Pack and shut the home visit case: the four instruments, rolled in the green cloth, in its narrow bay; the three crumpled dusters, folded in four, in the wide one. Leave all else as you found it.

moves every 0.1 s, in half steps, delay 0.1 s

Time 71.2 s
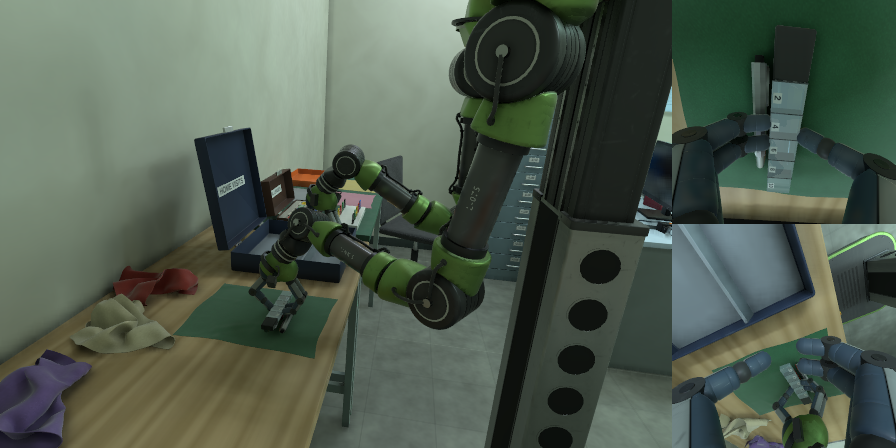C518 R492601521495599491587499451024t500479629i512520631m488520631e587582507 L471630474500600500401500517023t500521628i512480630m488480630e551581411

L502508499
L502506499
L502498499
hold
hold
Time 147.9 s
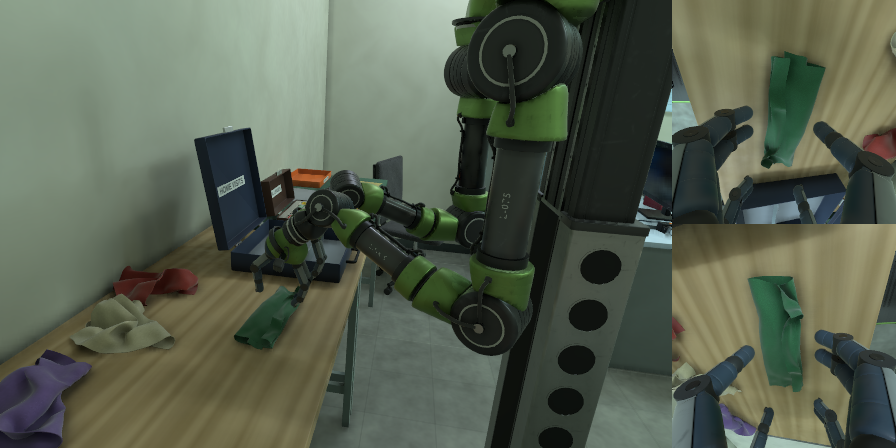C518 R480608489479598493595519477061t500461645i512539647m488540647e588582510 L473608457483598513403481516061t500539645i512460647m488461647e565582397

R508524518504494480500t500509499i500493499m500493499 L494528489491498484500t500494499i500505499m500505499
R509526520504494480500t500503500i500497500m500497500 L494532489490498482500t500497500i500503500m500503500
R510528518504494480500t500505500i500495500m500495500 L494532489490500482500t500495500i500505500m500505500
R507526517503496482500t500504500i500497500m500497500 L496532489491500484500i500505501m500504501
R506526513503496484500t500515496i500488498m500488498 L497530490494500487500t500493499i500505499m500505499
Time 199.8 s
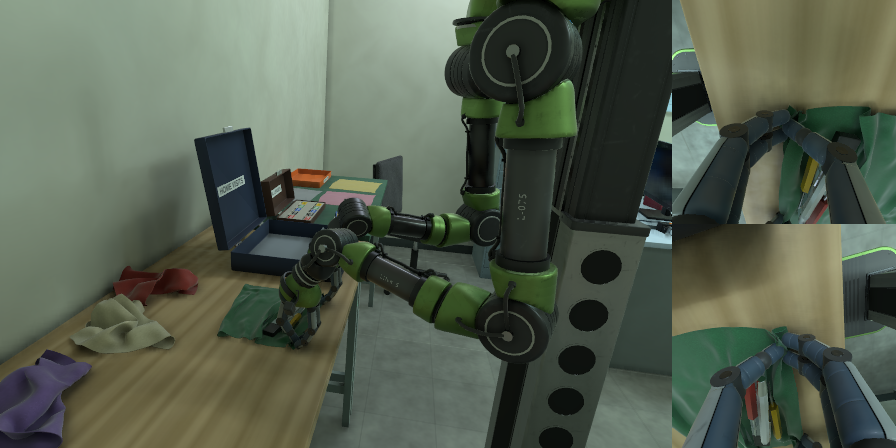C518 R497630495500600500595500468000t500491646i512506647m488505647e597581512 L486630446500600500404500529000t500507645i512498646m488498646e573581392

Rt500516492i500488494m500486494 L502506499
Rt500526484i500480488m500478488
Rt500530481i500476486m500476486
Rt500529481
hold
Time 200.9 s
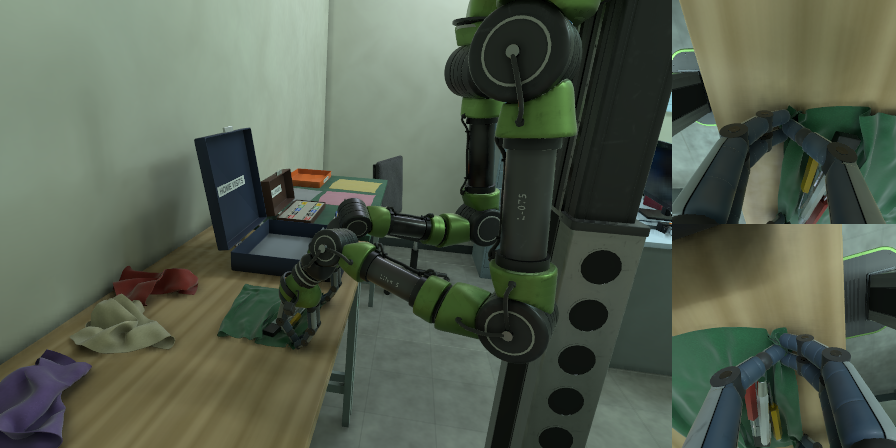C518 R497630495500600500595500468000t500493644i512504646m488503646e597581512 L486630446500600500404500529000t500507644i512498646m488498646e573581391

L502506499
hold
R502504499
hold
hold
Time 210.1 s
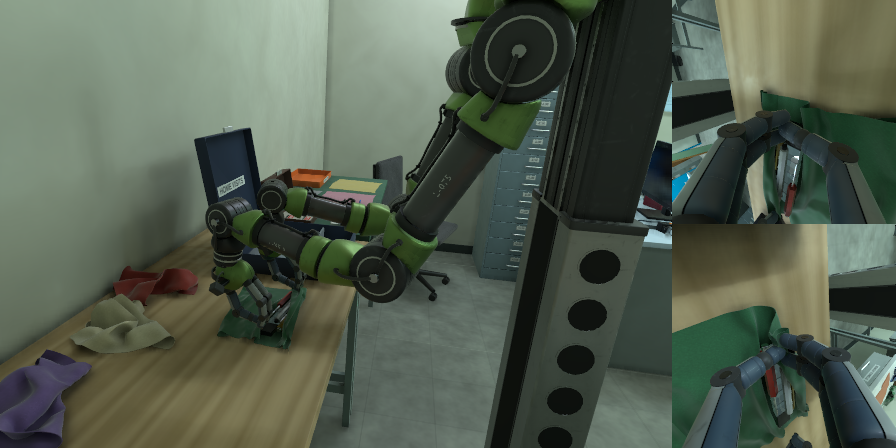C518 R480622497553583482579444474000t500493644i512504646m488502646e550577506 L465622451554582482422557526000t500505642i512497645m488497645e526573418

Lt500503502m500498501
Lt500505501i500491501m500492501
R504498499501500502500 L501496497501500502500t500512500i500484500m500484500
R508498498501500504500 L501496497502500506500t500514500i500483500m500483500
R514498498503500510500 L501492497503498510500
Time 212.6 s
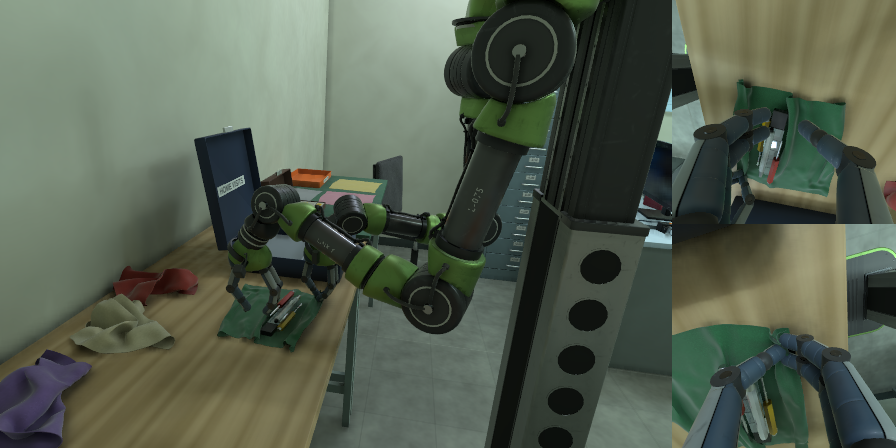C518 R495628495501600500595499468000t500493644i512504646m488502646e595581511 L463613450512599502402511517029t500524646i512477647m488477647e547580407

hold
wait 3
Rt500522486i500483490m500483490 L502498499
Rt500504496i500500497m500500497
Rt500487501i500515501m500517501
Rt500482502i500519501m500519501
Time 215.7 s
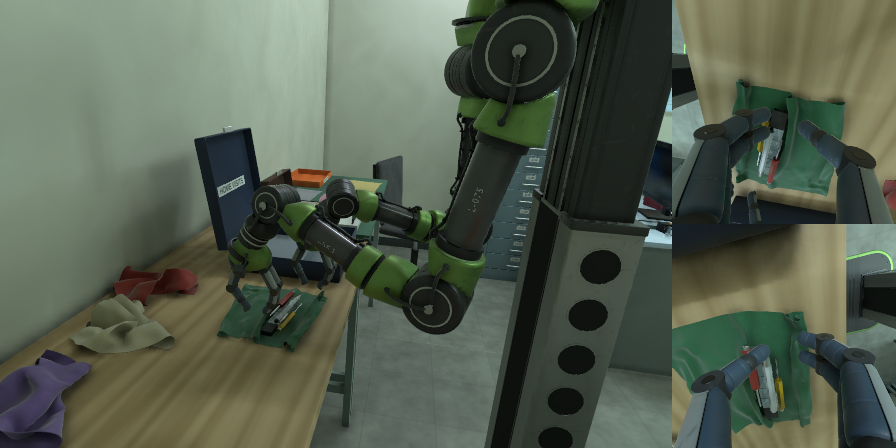C518 R490619496503600498595496471030t500476645i512523647m488523646e587582509 L463613450511599502402511517029t500524646i512477647m488477647e547580407

R447472506495492491500
R454476506496494493500
R466480505496496495500
R475486502497496497500
R487490500
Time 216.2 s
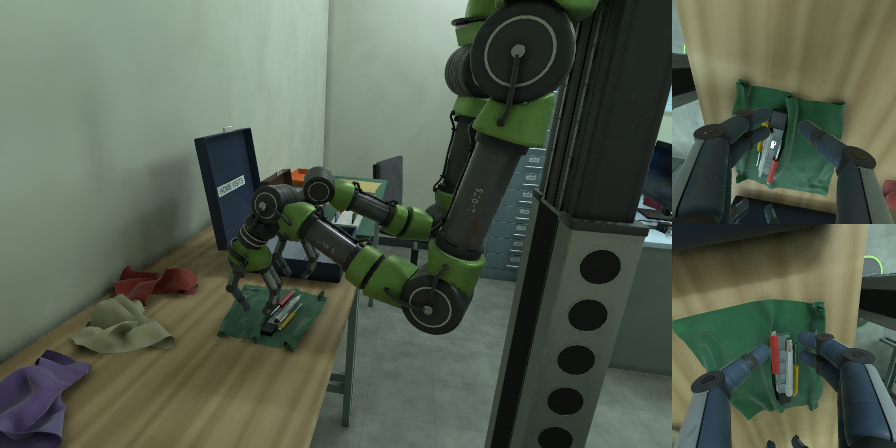C518 R479613497509599495596490476030t500476645i512523647m488523646e572582507 L463613450512599502402511517029t500524646i512477647m488477647e547580407

hold
hold
hold
hold
R498502501 L500500500
R494506500 L497504503
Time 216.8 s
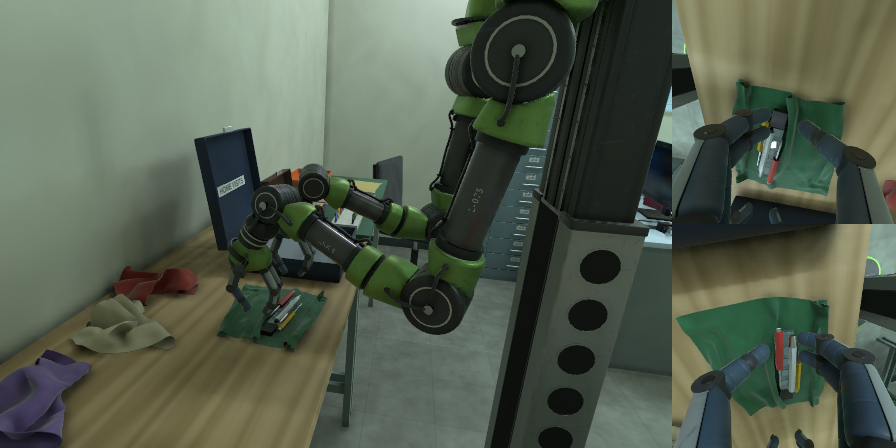C518 R477612497510599494597489477030t500476645i512523647m488523646e571581507 L463613450512599502402511517029t500524646i512477647m488477647e547580407

R487510500 L493510504
R483516499501500502500 L488516508501502502500
R476520497 L485522511499504503500
R472524498 L481524514
R468526498501500502500 L480526517501504502500
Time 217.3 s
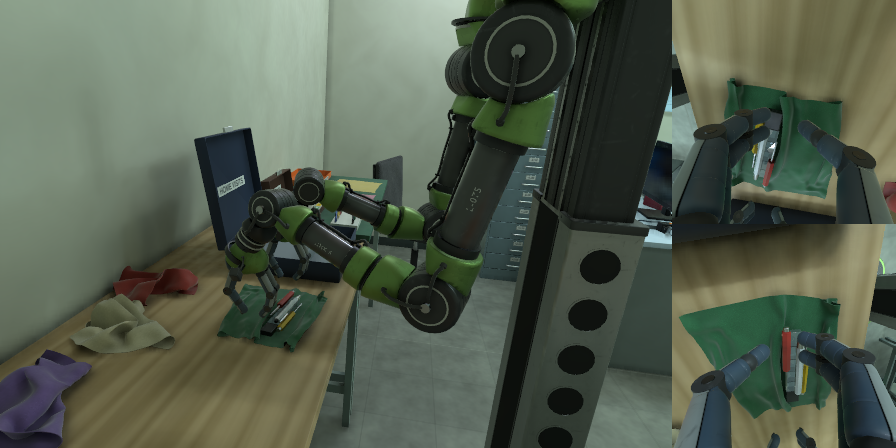C518 R474615497510599494597489477030t500476645i512523647m488523646e569581506 L461615452511599502402510518029t500524646i512477647m488477647e546580408

R468528498 L478526517501504502500
R470528497 L480528515501504502500
R474528498 L483528512501504502500
R480526498 L488528508
R487526500501500502500 L492526507501502502500
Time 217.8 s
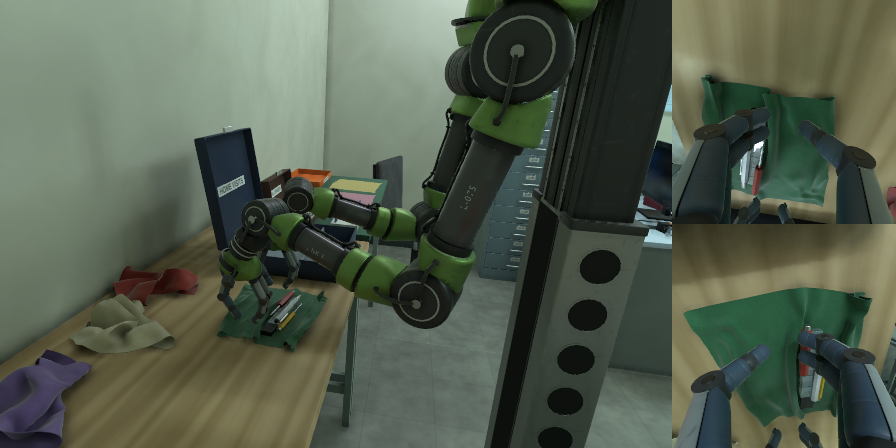C518 R467621497509599495597490477030t500476645i512523647m488523646e564580506 L456621455510599501403510521029t500524646i512477647m488477647e543579410

R494526500 L495526504
R497528499 L499526503
R500526500 L500524500
R500522500 L502522499
R500516500 L502516499
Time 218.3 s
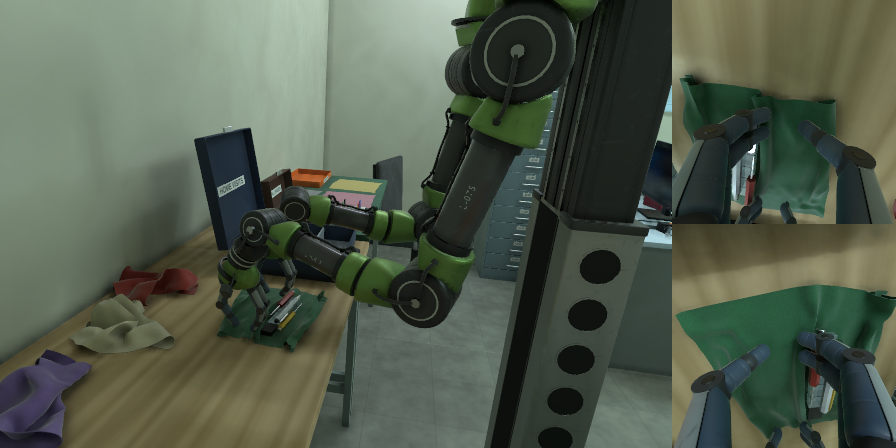C518 R466627497509600495597490477030t500476645i512523647m488523646e563580506 L455627456510600501403509521029t500524646i512477647m488477647e542579410

R500512500 L502512499
hold
hold
hold
hold
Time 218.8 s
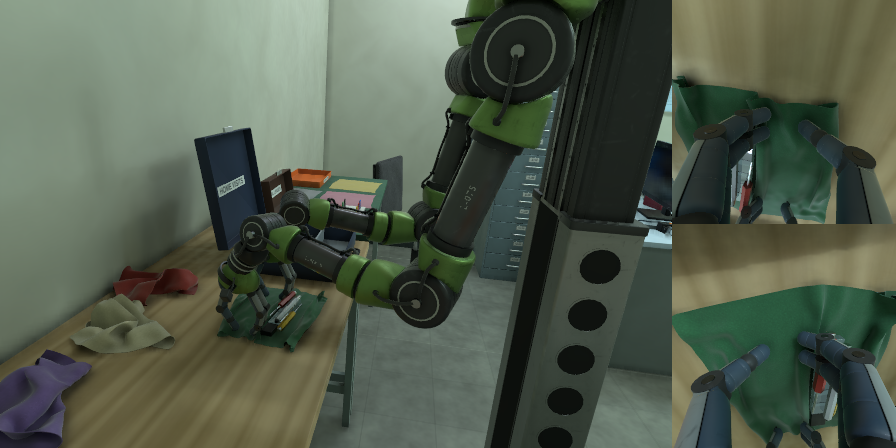C518 R466629497508600495597491477030t500476645i512523647m488523646e563580506 L455629456510600501403509521029t500524646i512477647m488477647e543579410

hold
R502500499 L502502499
R502502499
R502504499 L502506499
L502506499
L502506499
R502502499 L504508499
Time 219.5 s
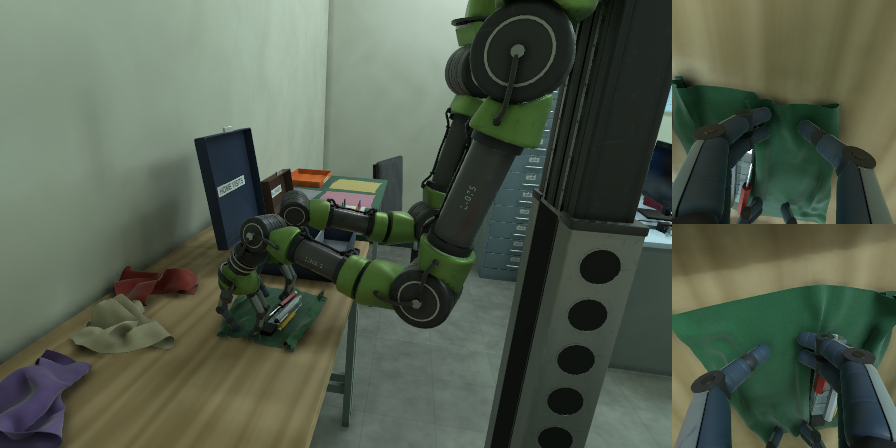C518 R466629497509600495597490477030t500476645i512523647m488523646e563580506 L455629456509600501403509521029t500524645i512477647m488477647e543579410

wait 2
Lt500501501
hold
Lt500502501
Rt500500501
hold
Rt500491501i500508500m500508500 Lt500510501i500493500m500493500
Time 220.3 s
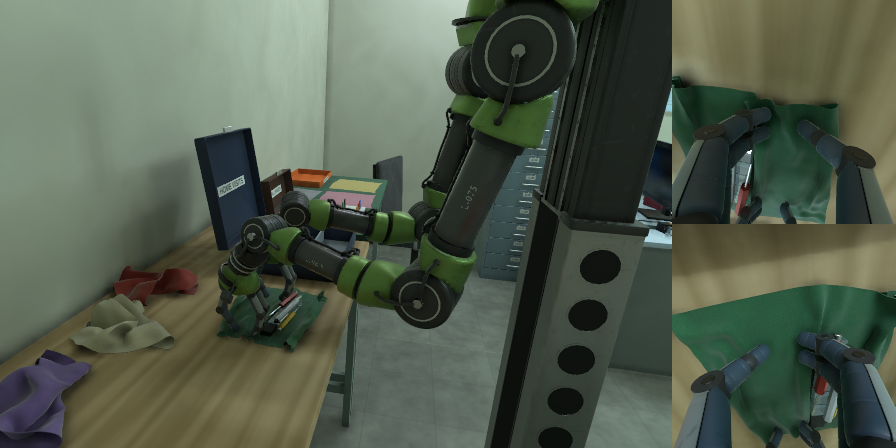C518 R466629497508600495597491477030t500476645i512523647m488523646e564580506 L455630456509600502403508521028t500523645i512477647m488477647e543579410

R504502499499500503500t500480500i500517500m500516500 L506506498t500520500i500484500m500485500
Rt500473499i500519500m500519500 L506504500t500532499i500478500m500478500
R504504499t500475498 L506504500500502500500t500533498
R503504501501500502500t500480498m500510500 Lt500527497m500487499
R503502501m500504500 L506506498t500517497m500495499
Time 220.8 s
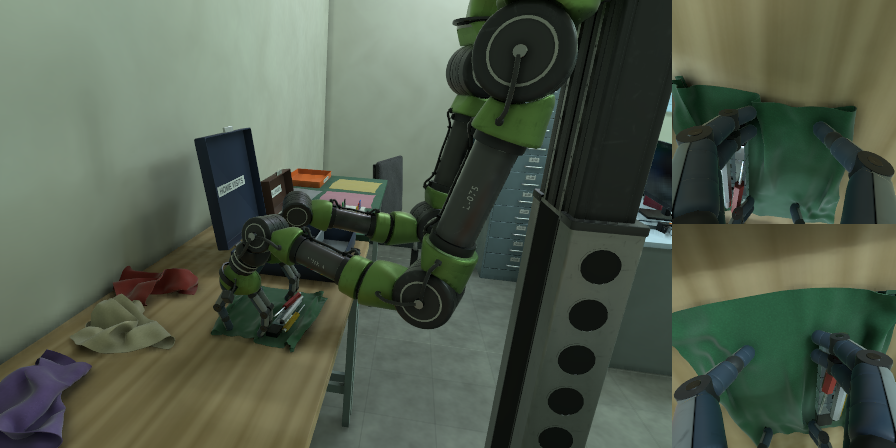C518 R466629496507600495597492477067t500455645i512540647m488539647e565581506 L456629456508600502403508521070t500547645i512459647m488460647e543580410

L506504498500500500500t500508499
R504500499501502502500t500498500 Lt500501501
R504502499t500502501 L506502500t500496502
R504502499t500505501 L506502500500500500500t500492502
R504502499501500502500t500507501 L508504499t500490502
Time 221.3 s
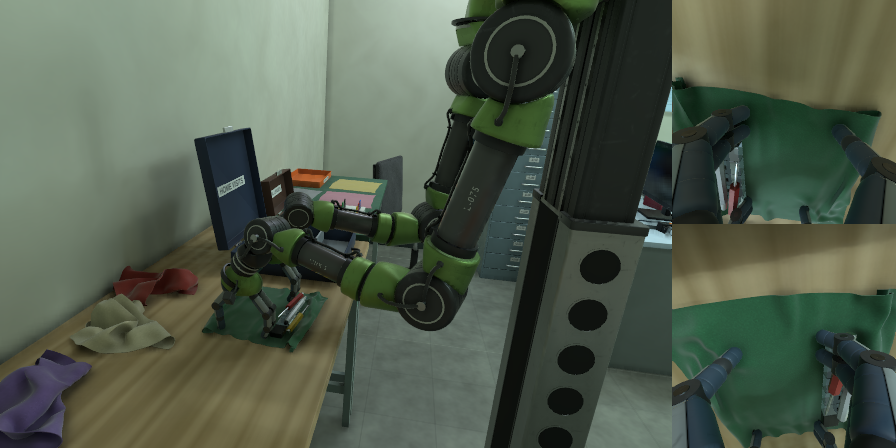C518 R466630497505600495597494476081t500445644i512543647m488543647e566581506 L456630456507600502403507522089t500562643i512455647m488455646e545580409

Rt500508501 L508504498500500500500t500488502
R506502498t500508501 L508504498t500488502
Rt500507501 Lt500488501
R504502499500500500500t500507501 Lt500490501
Rt500506501 Lt500491501
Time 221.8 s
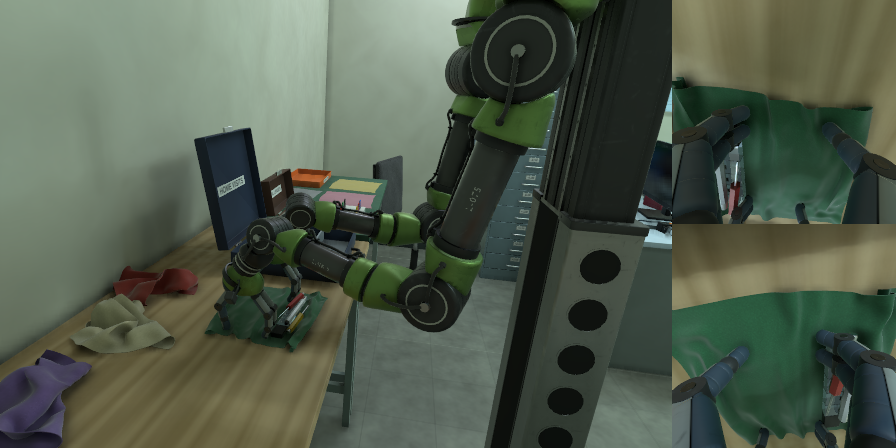C518 R467630497504600495597495476072t500453645i512543647m488543647e567581506 L457630456506600502403505522078t500550645i512455647m488455646e546580408

hold
hold
hold
Rt500499500i500503500m500503500 Lt500499500i500497499m500497500
R504504499499498498500t500489500i500512500m500512500 L508506498499500498500t500510500i500489499m500489500
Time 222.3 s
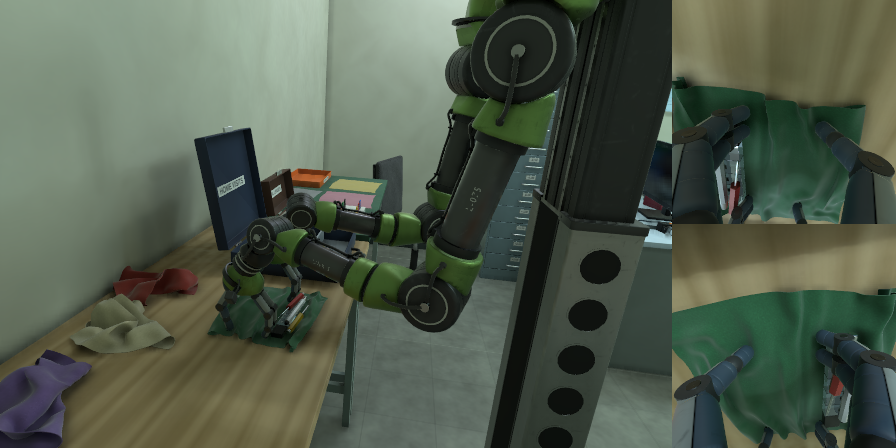C518 R467630497503600496597496476068t500457646i512543647m488543647e567581506 L457629456506600502403505522072t500544646i512455647m488455646e546580408

Rt500477500i500520500m500520500 Lt500522500i500481500m500481500
Rt500467498i500526500m500521501 L510506497t500532498i500477500m500476500
R504504499499498498500t500469496m500518500 L508506499499498498500t500531497i500482500
R502502499t500476494m500512499 Lt500523495
R502502499499496498500 L506504500t500511497
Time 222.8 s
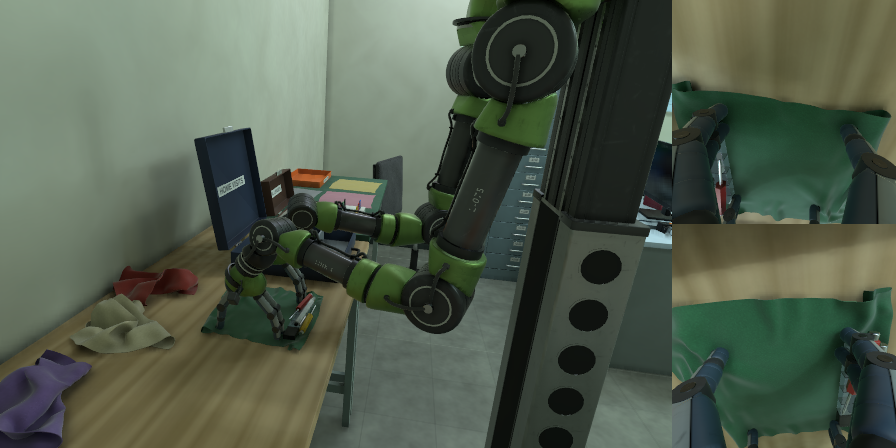C518 R467630496503600496597496477126t500425644i512570647m488567647e568581506 L458630455505600503402505521126t500577644i512430647m488430647e547580408

Rt500494498 L508502498500498500500m500499500
R504500499t500507504i500498501m500498501 L508502498t500498500
R504502499500498500500t500516507i500494502m500494502 L508502498t500495502
Rt500521508i500490503m500490503 L508502499500498500500t500493502
R504506501500498500500t500520507i500490503m500490503 L508504499t500493502
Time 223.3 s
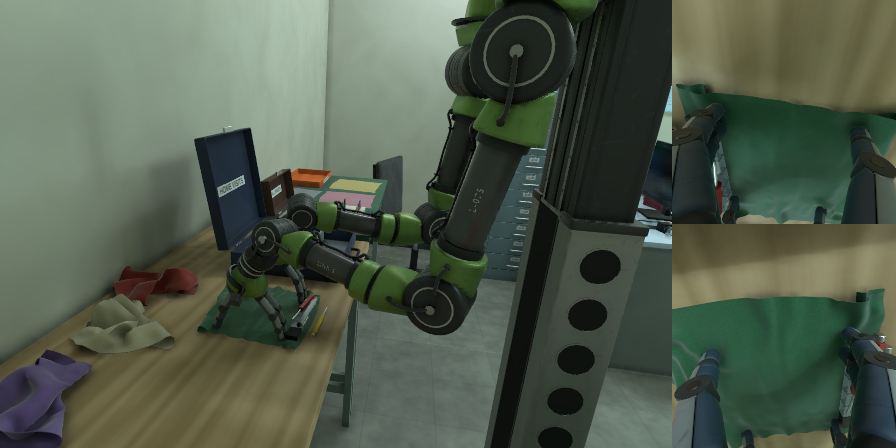C518 R467630496503600496598496479126t500422644i512569648m488567648e568581506 L459630455505600503402504520126t500582642i512428647m488428646e548581407

R506508500t500516505 L508506499t500492502
R506510500499498498500i500497500m500496500 L506506498t500492502
Rt500508502i500500499m500500499 L506506498499498498500t500492503
Rt500505501i500502499 Lt500493503
Rt500503500i500503499m500503499 Lt500493503
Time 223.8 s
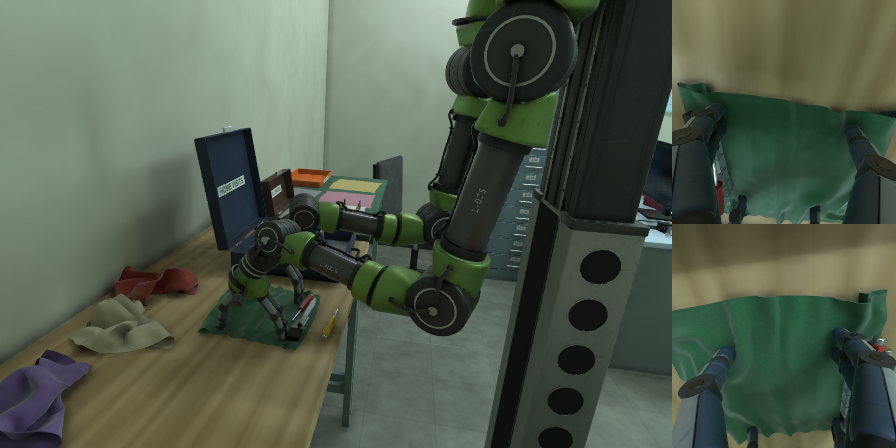C518 R467630496501600496598498480110t500433648i512561650m488559649e569581506 L459630455504600503402503519126t500576644i512428647m488428646e549581407

Rt500501500i500504499m500504499 Lt500493503
Rt500500499m500504499 Lt500493503
Ri500504499m500504499 Lt500493503
Rt500499500i500503499m500503499 Lt500493503
R504504499 L503504497t500493503
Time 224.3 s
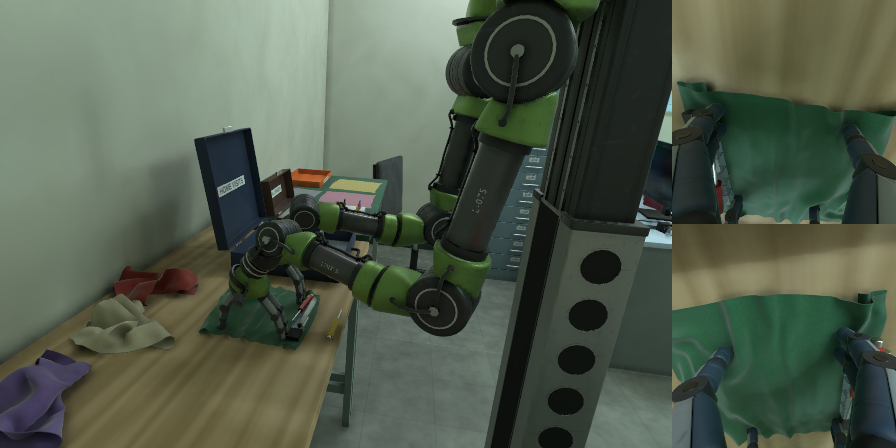C518 R467630496501600496598498480117t500430646i512565648m488564648e569581506 L459630455503600503402503519126t500574645i512428647m488428646e549581407

R502500499i500502499m500502499 L503500497t500493503
R502494499 L501494497t500493503
R500488500500500494500t500498499i500504499m500506499 L499486498
R498480501 L497478499
R498476501 L497476499t500498501
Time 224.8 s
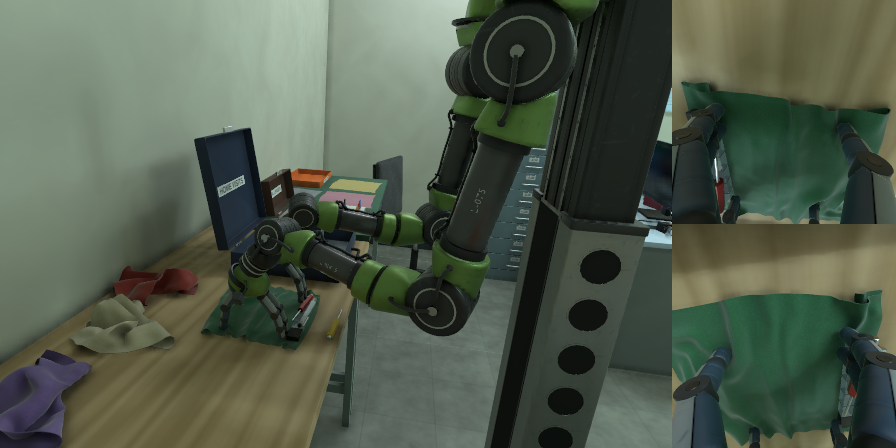C518 R467629496503600496598496480122t500429646i512569647m488568647e568581506 L459629455504600503402504519123t500569647i512428647m488428646e549581407

Lt500503499
Lt500505498
Lt500505498
hold
R502498499t500506500i500495500m500494500 L502498499t500496499i500506500m500506500
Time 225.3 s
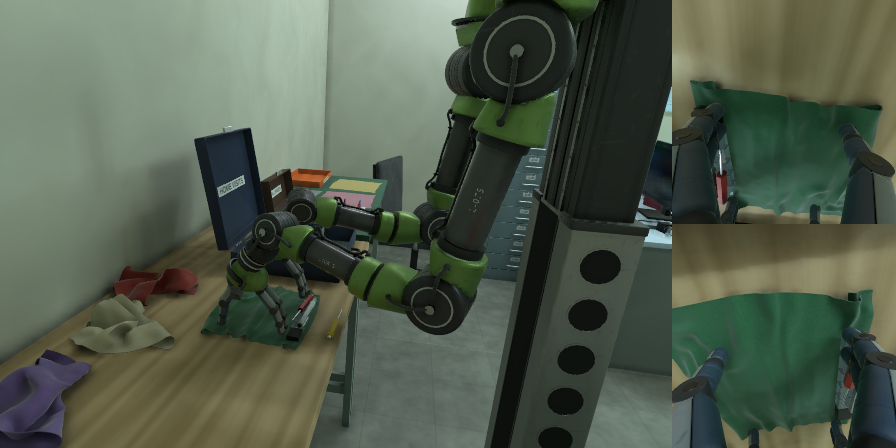C518 R467626496504600496598495480126t500428646i512570647m488571647e567581506 L459626455505600503402505519126t500572646i512428647m488428646e548581407

R502496499t500512500i500489500m500488500 L502496499t500489499i500512500m500512500
R502490499t500512500i500489500m500488500 L502490499i500512500m500512500
R502482499501500502500t500511500i500490500m500489500 L502482499t500489500i500511500m500511500
R502474499t500511500i500490500m500489500 L502474499501500502500t500488500i500511500m500512500
R503468501t500511500i500489500m500488500 L504466501t500488500i500511500m500512500
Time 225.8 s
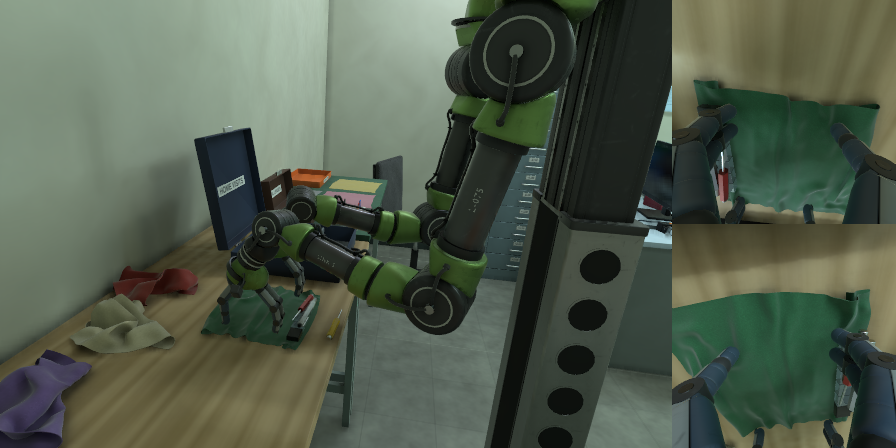C518 R467625496504600496598495480099t500442646i512558647m488557647e567581506 L459625455505600503402505519100t500560645i512442647m488442647e548581407

R505464503501500502500t500511500i500489500m500489500 L511464501t500488500i500511500m500512500
R509462503499502503500t500511500i500489500m500488500 L523464501499498503500t500488500i500511500m500512500
R514464506499504503500t500511500i500489500m500488500 L537468503t500488500i500511500m500512500
R520468510499506503500t500511500i500489500m500488500 L552474505499498503500t500488500i500512500m500512500
R523470512499508504500t500512500i500488500m500488500 L561478506499498503500t500488500i500512500m500512500
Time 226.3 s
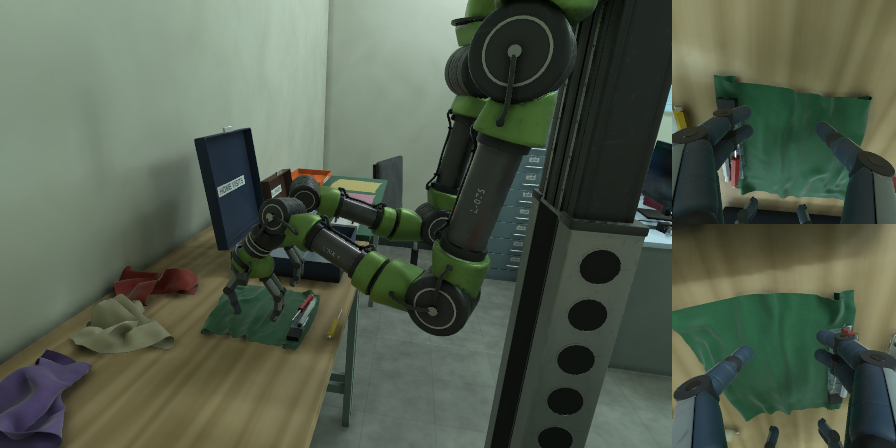C518 R468618497502600495598497479065t500458646i512542647m488540647e568581506 L462618455504600503402503518065t500541646i512458647m488460647e549581407

R526474515499508503500t500511500i500488500m500494500 L569480505497500503500t500489500i500512500m500510500
R526474515497510503500t500505500i500495500m500495500 L571480507497500503500t500494499i500504499m500505499
R526474515497510503500t500504500i500495500m500496500 L573480506497500503500t500499500i500501500m500501500
R528474514497510503500t500505499i500497499m500495499 L573482506499498503500t500495499i500504499m500504499
R528476516499510503500t500502500i500498500m500499500 L573488506499498503500t500486497i500512498m500511498
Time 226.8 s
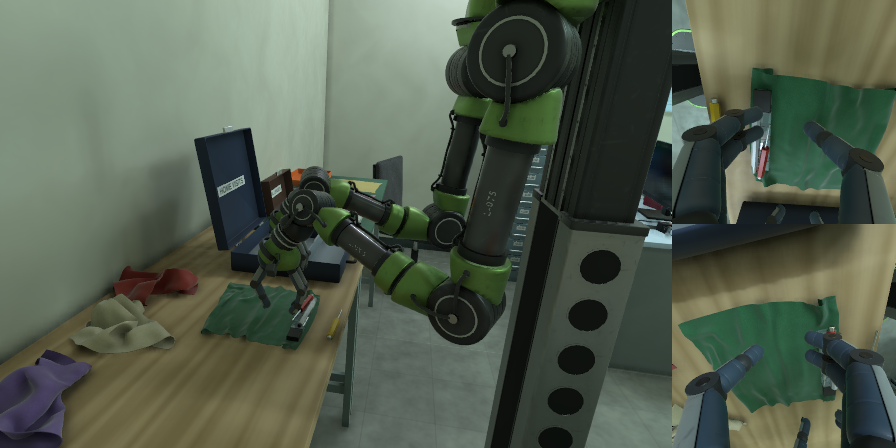C518 R473612500499600493596499472042t500470646i512530647m488529647e573582507 L477614457501600501402501517044t500530645i512469647m488470646e559582402

R529478518499510503500i500498500m500499500 L573494506t500499500i500503500m500502500
R529480520499510503500t500499500i500499500 L573500506
R532484521498512501500 L573506506
R532484521496512501500 L574510508
R532486521496512501500 L572510509
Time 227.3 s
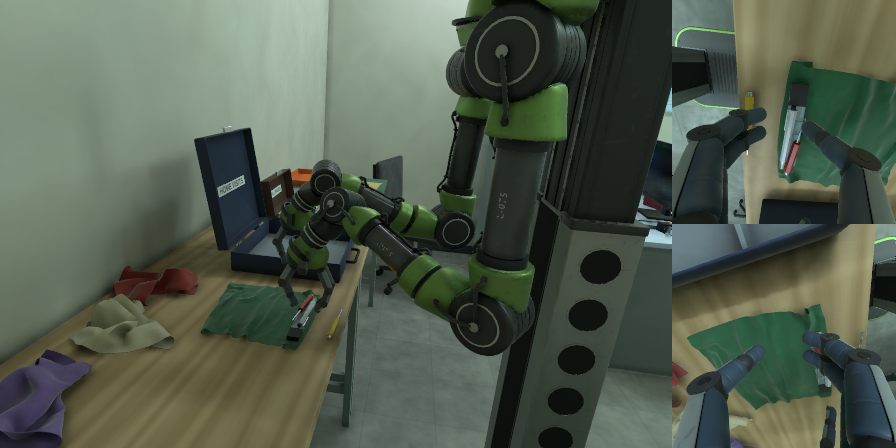C518 R479608504497600492594500465040t500471646i512528647m488528647e577582508 L490614458500600500401500517038t500529645i512472646m488473646e565582396

R531488519496510501500 L568512508
R526488517498510501500 L558510505
R521492512 L544508505
R513494508500506500500 L530506501
R508496504 L517502501
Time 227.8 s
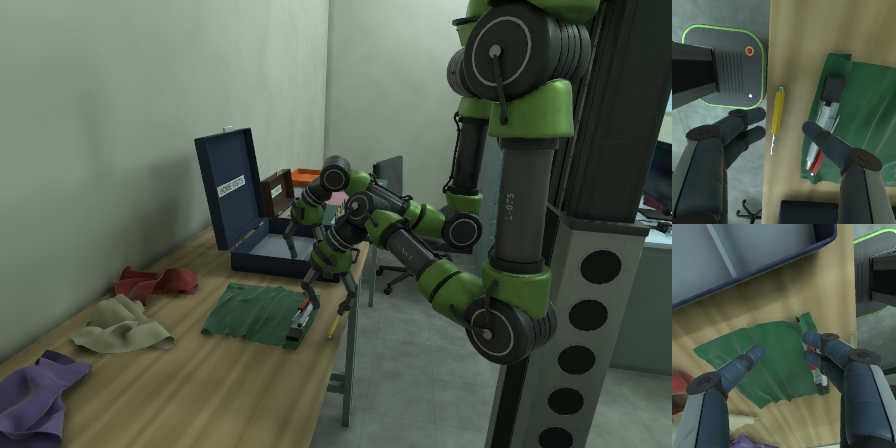C518 R484606507496599491591500459040t500471646i512528647m488528647e582582508 L502616459500600500401500517039t500529645i512472646m488472646e570581389

hold
hold
hold
L503502501t500496500i500505500m500504500
L503506503500502500500
L504512505t500496500m500504500
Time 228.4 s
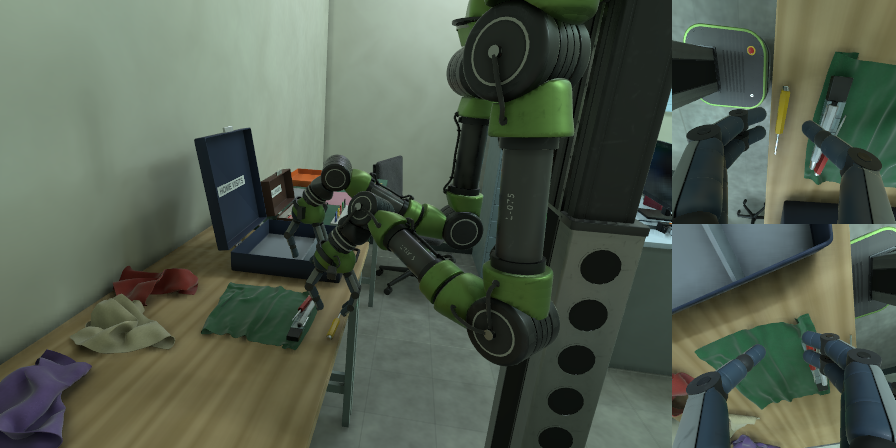C518 R484606508496599491591500458040t500471646i512528647m488528647e583582508 L503616459500600500401500517036t500528645i512474646m488474646e570581388

L505518509500504500500i500502500
L506524511500506500500t500489497i500508498m500508498
L508528512500508500500t500497500i500502500m500502500
L508530512t500490497i500508498m500508498
L507530510500506500500t500504502i500497501m500498501
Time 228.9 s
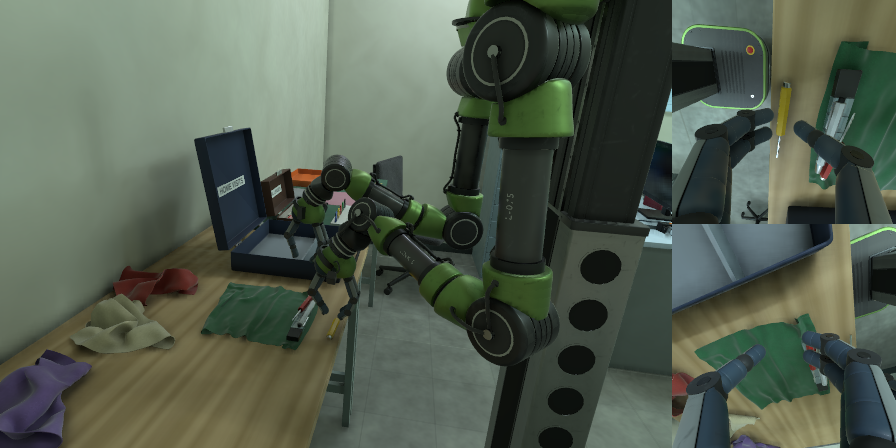C518 R484606508496599491591500458040t500471646i512528647m488528647e583582508 L504621461500600500402500520022t500520644i512480646m488480646e570581388

L504528507
L503526503
L503524501
L502524499t500501500
L502522499
